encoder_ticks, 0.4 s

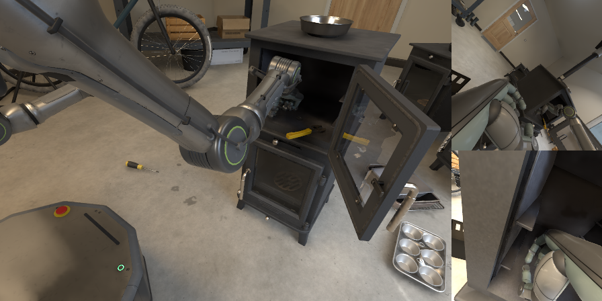R joints 35 15 70 22 -60 9, 812 -265 507, 9 21 -97, 100 -2 9, 8, tips 19 37 128, 23 72 131, 8 53 83, -12 50 73, -26 48 67. L joints 5 4 96 86 -52 14, 580 72 602, 0 -100 0, -100 0 1, 19, tips 20 -30 128, 20 -82 130, 7 -51 88, -12 -48 78, -26 -47 71. Torso joints 461. Camera 55 -580 921, 66 46 -59, 59 -81 3
2445,2215,2839,2294,1362,2149,8,19,37,128,23,72,131,8,53,83,-12,50,73,-26,48,67,2102,2097,3144,3022,1457,2207,19,20,-30,128,20,-82,130,7,-51,88,-12,-48,78,-26,-47,71,461

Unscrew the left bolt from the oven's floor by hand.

2445,2215,2839,2294,1362,2149,0,21,49,125,24,60,127,8,53,82,-12,50,74,-25,48,66,2102,2097,3144,3022,1457,2207,20,20,-30,128,20,-82,129,7,-51,88,-12,-48,78,-26,-47,70,461
